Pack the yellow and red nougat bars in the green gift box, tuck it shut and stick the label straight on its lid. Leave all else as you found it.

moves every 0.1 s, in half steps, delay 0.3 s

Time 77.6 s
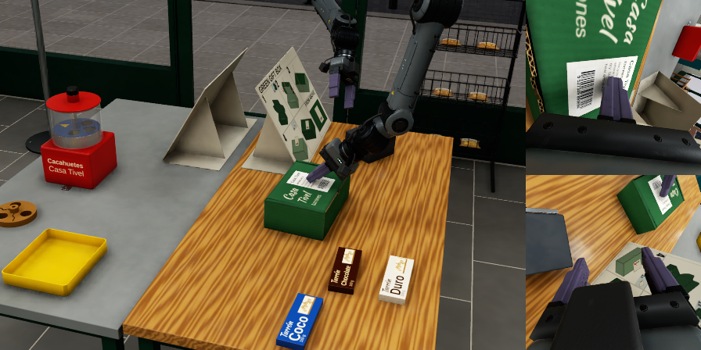C528 R565688732490571430439440448080e551632857 L536710651434570527435429526000e602587635

L456510518
L484522507
L503518499
hold
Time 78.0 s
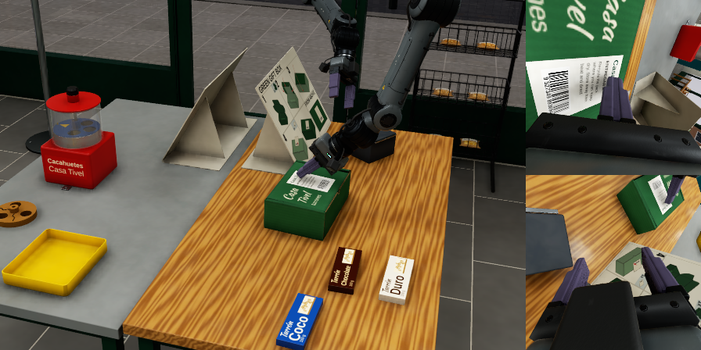C528 R565687732490571430439440448080e551632857 L528708654434570527435429526000e600587635

L503512499
hold
hold
L507478497498500496540
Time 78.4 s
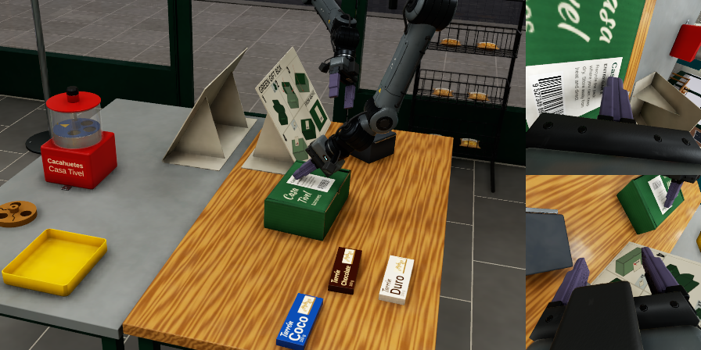C528 R565688732490571430439440448080e551631857 L528710654434570527435428526000e598589636

L516446493498500496540
L534428483498500499540
L552428476500500500540
L562432475502500501540
L561434477502500501530
